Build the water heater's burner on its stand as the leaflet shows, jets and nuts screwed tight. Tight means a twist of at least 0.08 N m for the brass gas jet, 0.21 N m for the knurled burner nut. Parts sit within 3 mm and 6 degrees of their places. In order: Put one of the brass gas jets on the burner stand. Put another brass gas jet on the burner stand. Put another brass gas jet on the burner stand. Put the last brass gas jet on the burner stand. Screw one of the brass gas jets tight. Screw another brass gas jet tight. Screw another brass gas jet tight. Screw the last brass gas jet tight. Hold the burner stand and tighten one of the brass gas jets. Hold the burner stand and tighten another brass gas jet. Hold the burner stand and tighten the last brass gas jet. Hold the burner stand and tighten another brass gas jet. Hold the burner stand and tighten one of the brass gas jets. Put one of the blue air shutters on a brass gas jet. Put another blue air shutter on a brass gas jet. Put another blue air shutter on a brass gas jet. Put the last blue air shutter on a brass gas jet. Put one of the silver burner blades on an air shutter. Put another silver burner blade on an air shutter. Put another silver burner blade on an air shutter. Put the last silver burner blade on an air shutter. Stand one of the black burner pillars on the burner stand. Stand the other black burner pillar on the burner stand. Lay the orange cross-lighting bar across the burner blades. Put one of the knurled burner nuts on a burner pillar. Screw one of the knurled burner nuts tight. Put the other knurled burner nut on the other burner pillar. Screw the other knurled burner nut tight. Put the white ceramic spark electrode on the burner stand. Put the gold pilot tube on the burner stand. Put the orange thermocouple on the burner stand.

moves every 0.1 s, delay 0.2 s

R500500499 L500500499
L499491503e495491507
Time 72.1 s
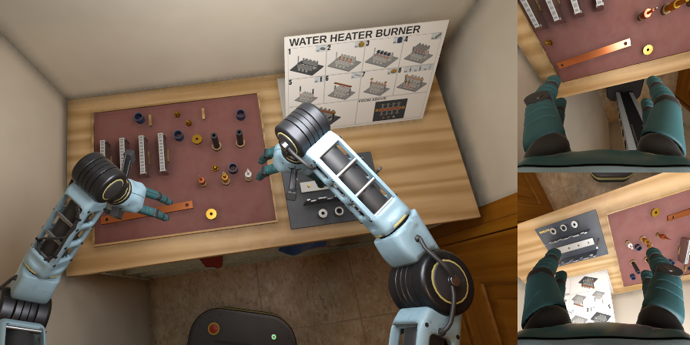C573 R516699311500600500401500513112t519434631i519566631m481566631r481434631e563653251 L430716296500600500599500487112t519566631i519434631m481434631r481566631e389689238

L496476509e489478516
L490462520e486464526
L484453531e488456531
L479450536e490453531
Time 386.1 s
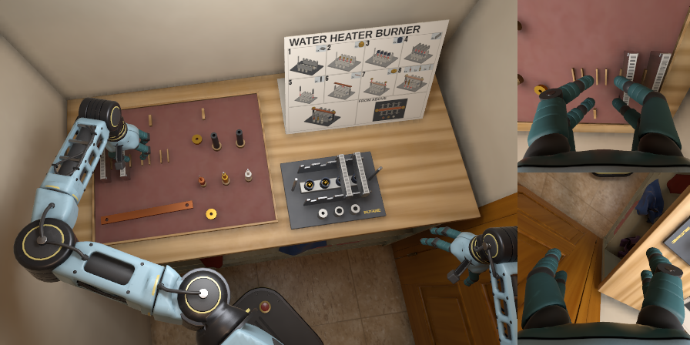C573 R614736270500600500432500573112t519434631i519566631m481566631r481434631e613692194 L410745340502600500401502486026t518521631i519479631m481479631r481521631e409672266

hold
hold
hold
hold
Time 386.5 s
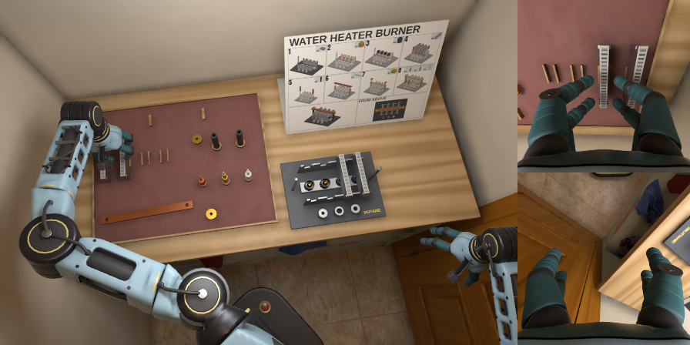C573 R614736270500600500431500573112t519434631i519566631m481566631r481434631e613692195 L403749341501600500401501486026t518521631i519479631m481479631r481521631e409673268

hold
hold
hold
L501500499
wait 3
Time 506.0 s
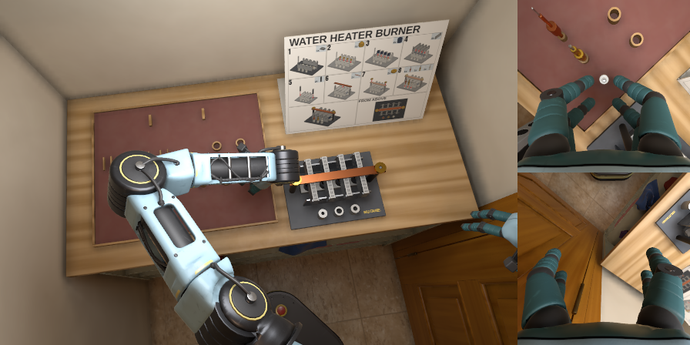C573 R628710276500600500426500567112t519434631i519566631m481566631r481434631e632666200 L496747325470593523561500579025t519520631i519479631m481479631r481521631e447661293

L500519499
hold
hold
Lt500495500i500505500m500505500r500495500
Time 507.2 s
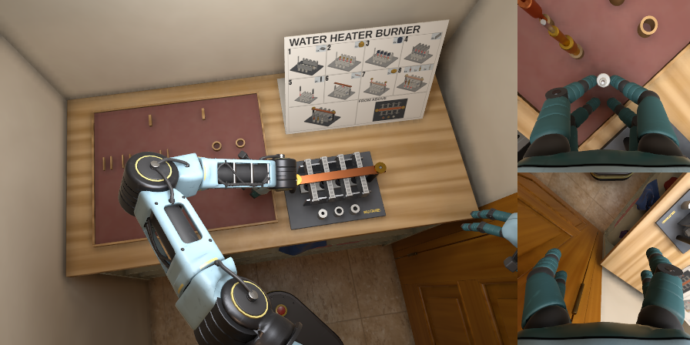C573 R628710276500600500426500567112t519434631i519566631m481566631r481434631e632666200 L496758325471593523561500579015t519515632i519484632m481488631r481511631e450666294

Li500501500m500505500r500495500
Lt500496499i500505498m500504498r500496498
Lt500493497i500510496m500508495r500492495
Lt500492497i500512495m500510494r500490494
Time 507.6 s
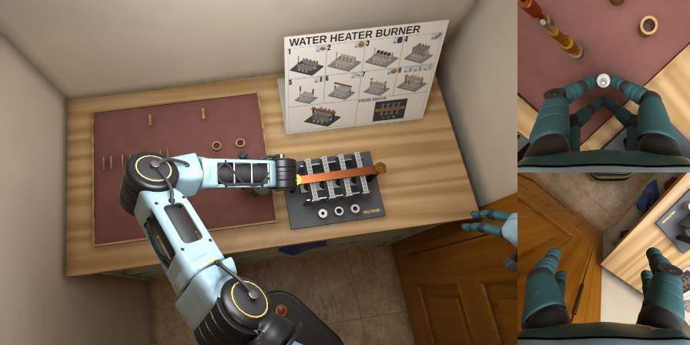C573 R628710276500600500426500567112t519434631i519566631m481566631r481434631e632666200 L496758325471593523561500579016t519515631i519484631m481493632r481507632e450666294

Li500512496
hold
hold
L500483499
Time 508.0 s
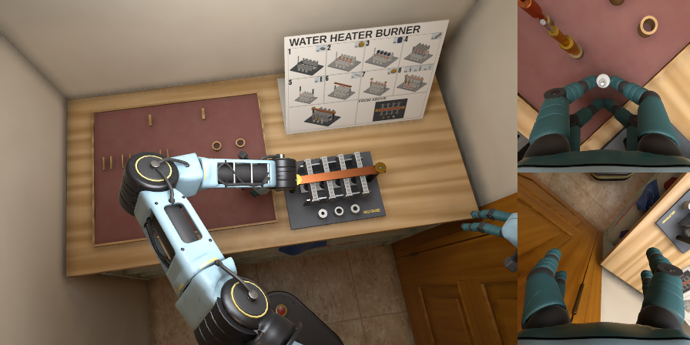C573 R628710276500600500426500567112t519434631i519566631m481566631r481434631e632666200 L496758325471593523561500579012t519514630i519485631m481494630r481506630e450666294

L501464498
L504441497500501500500
L510427495500503500500
L524426489500507501500
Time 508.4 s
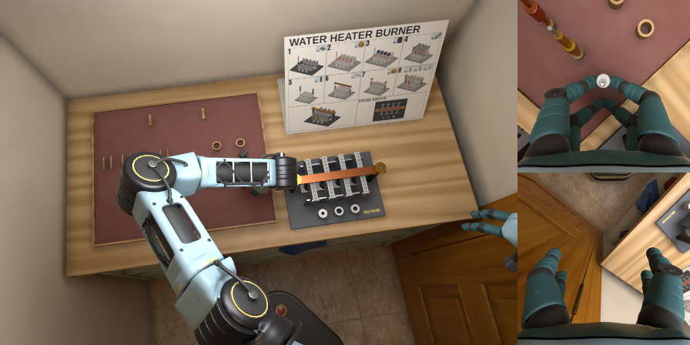C573 R628710276500600500426500567112t519434631i519566631m481566631r481434631e632666200 L496752324471593523561500579012t519514630i519485631m481494630r481506630e447662293

L540435483500511501500
L559456476500516501500e530512520
L572476471500520501500e547523527
L581490468500522501500e562531529
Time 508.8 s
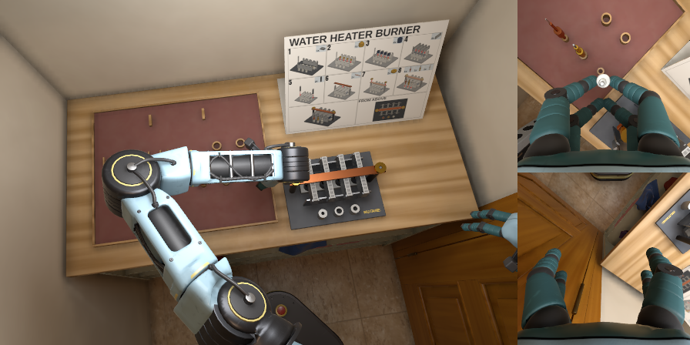C573 R628710276500600500426500567112t519434631i519566631m481566631r481434631e632666200 L502731322472593525566499575012t519514630i519485631m481494630r481506630e446658292

L584496467500523500500
L584497466500523500500
L584498466500523499500
L582504466500523499500e578514507
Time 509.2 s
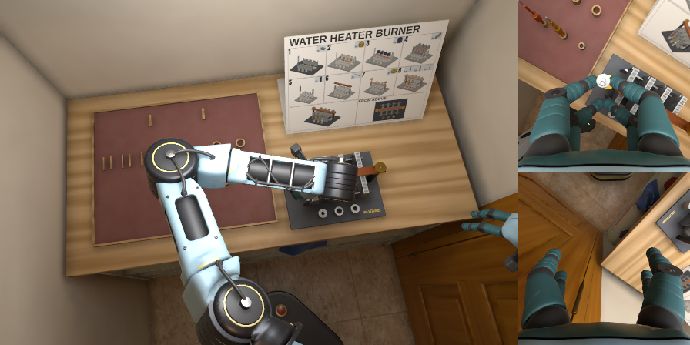C573 R628710276500600500426500567112t519434631i519566631m481566631r481434631e632666200 L530725312479593531583500556012t519514630i519485631m481494630r481506630e469670303

L578513468500522499500e574507502
L563533475501518499500e559512495
L544551482501513499500e541519490
L524559490
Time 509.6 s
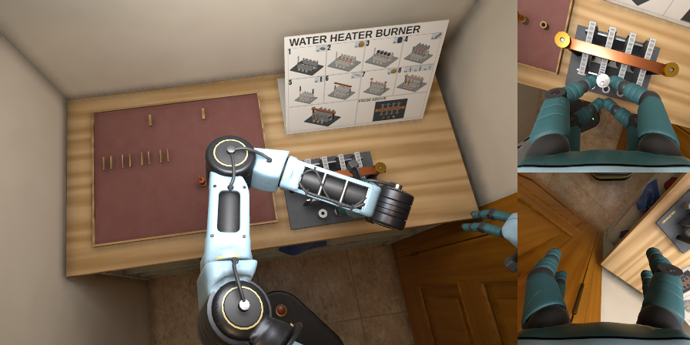C573 R628710276500600500426500567112t519434631i519566631m481566631r481434631e632666200 L557727303487593535594501533012t519514630i519485631m481494630r481506630e494674305

L511555494500504499500
L503537498
Lt500494498i501512495
hold
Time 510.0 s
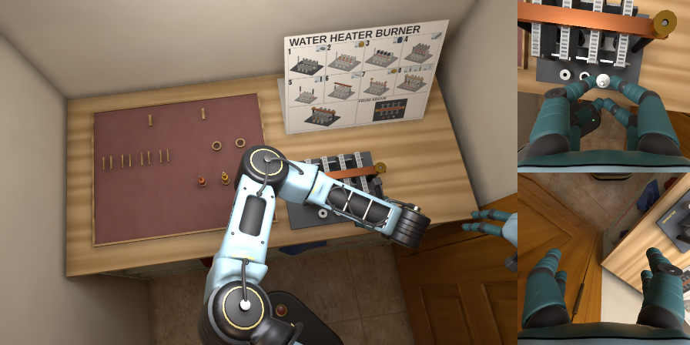C573 R628710276500600500426500567112t519434631i519566631m481566631r481434631e632666200 L566744299489592537597501525012t519514630i519485631m481494630r481506630e501681301

hold
L499502499500500499500
hold
L499501499
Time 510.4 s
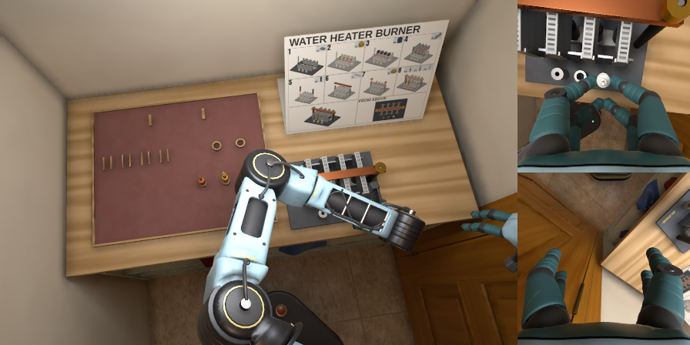C573 R628710276500600500426500567112t519434631i519566631m481566631r481434631e632666200 L566747299490593537597500525012t519514630i519485631m481494630r481506630e500681301

L498503500i501512496
L498508500501500501500i501512496
L498512500i501512495
L499513499i501512495
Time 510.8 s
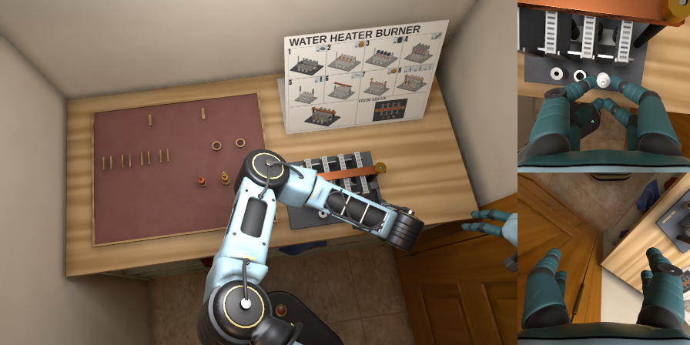C573 R628710276500600500426500567112t519434631i519566631m481566631r481434631e632666200 L566747299491593537597500525012t519514630i519485631m481494630r481506630e500682301

L499511499i501512495
Li501512495
Li502512495
Li502512495
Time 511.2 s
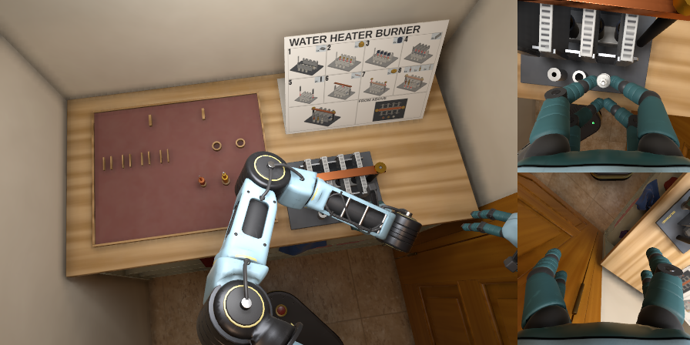C573 R628710276500600500426500567112t519434631i519566631m481566631r481434631e632666200 L566751299490592537597501525012t519514630i519485631m481494630r481506630e500683300

Li502512495
Li502512495
L500502499i502512495
L500508499i502512495
L500516499i502512495
L499519499501500500500i502512495
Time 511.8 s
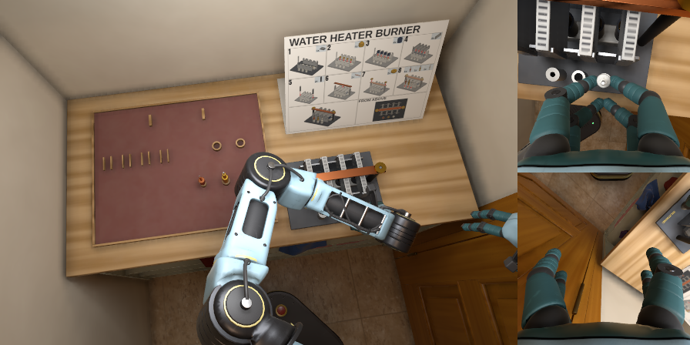C573 R628710276500600500426500567112t519434631i519566631m481566631r481434631e632666200 L566752299490592537597501525012t519514630i519485631m481494630r481506630e501683300

L499517499i502512495
Li502512495
L499505499i502512495
Li502512495
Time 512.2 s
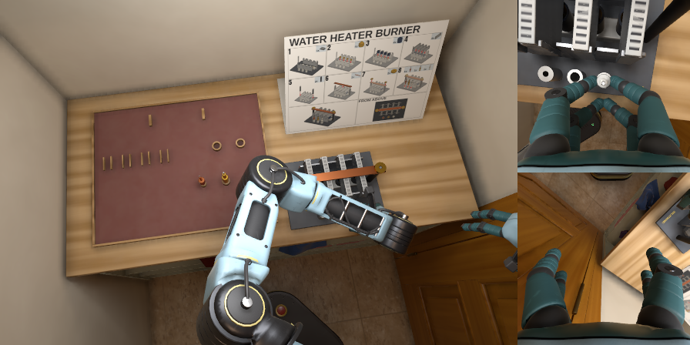C573 R628710276500600500426500567112t519434631i519566631m481566631r481434631e632666200 L566757299490592538597501525012t519514630i519485631m481494630r481506630e501685299

Li502512495
Li502511495
Li502511495
Lt500497499i501506498m500504498r500496498
Lt500501500i500500501m500499500r500499500
Lt500502500i500498500m500498500r500502500
Lt500504500i500496500m500496500r500504500
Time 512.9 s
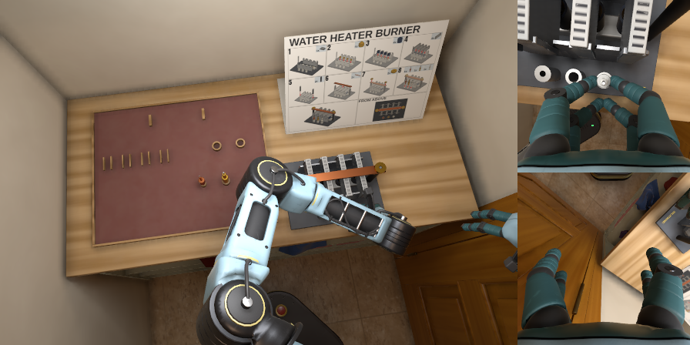C573 R628710276500600500426500567112t519434631i519566631m481566631r481434631e632666200 L566758299490592538597500525014t519515631i519485631m481493630r481506630e501685299

Lt500506500i500494500m500489500r500511500
L500501500r500511500
Lt500501500i500499500m500492500
Lr500505500
